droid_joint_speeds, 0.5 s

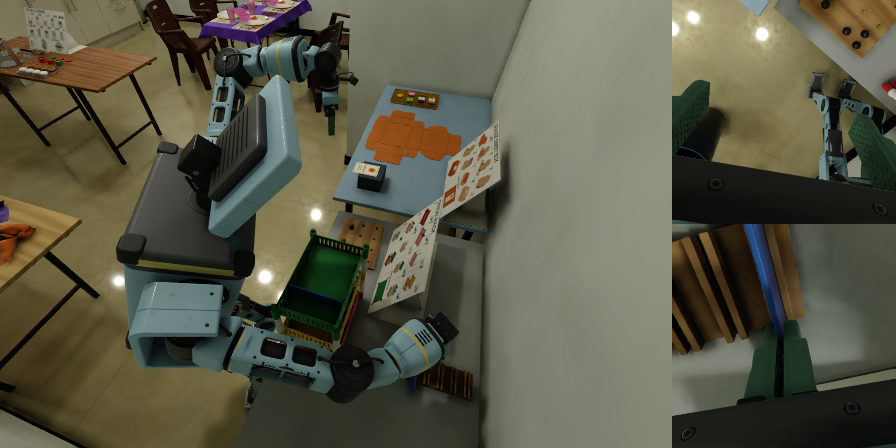R joints 96 21 -93 47 -92 75 -39, 617 -229 43, -8 5 -100, -90 42 9, 3. L joints 13 125 25 97 126 -96 20, 412 434 483, 0 0 -100, 0 -100 0, 110. Torso joints 433. Base. Camera 313 -544 1070, 8 65 -75, 99 -12 0

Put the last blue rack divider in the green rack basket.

[0.24, 0.17, 0.05, 0.36, 0.04, 0.25, 0.18, 1.00, 0.00, 0.00, 0.00, 0.00, 0.00, 0.00, 0.00, 0.00, 0.000, 0.000, 0.000, 0.000]
